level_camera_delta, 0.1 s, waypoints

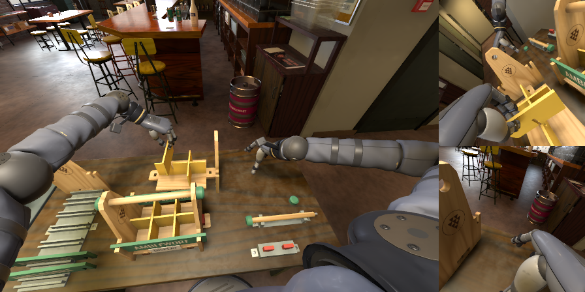R 131 524 431, -38 92 -2, -6 0 100, 96, tips 15 -12 123, 24 105 125, 7 106 126, -10 41 66, -21 39 59. L -206 462 455, 6 100 1, -100 6 -5, 0, tips 15 -38 124, 24 -53 125, 6 -53 126, -10 -43 56, -22 -42 51. Base. Camera 657, 0 72 70, 100 0 0

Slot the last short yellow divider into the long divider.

R501500500499500500500t500500501i500502500m500500500l500500500 L500530500501500501499t503478491i497512495m499511494r500500500l501501501 B500500500
